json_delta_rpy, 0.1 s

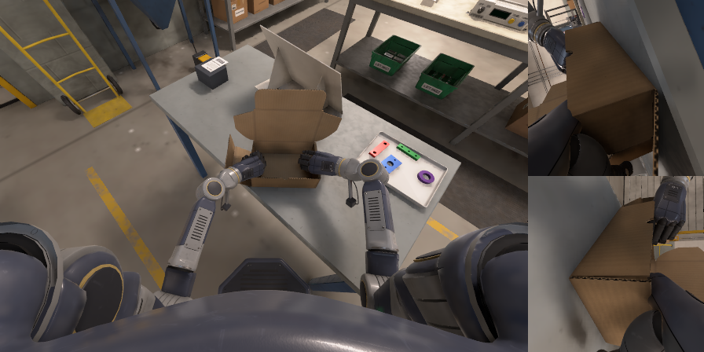R 508 -187 828, 68 1 -73, 4 100 5, 65, tips 15 7 124, 22 86 125, 4 87 125, -12 87 122, -28 89 109. L 517 39 854, 92 0 -40, 0 100 0, 22, tips 15 -21 124, 15 -72 125, 7 -43 74, -10 -40 66, -21 -39 60. Base. Head 0 60. Camera 97 1 1454, 50 0 -87, 0 -100 0

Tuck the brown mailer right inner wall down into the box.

{"right": {"position": {"x": -0.1, "y": -0.1, "z": 4.8}, "grip": 0.68}, "left": {"position": {"x": 0.5, "y": -0.3, "z": 0.7}, "grip": 0.22}}
